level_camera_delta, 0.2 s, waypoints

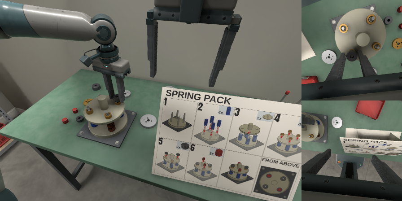R 73 182 296, 0 100 0, 96 0 -29, 128. L -138 382 453, 0 100 0, -90 0 43, 40. Base. Head 17 41. Camera 521, 0 66 75, 100 0 0

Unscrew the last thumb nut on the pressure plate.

R500500500500500500500 L499500500500509500500 B500500500
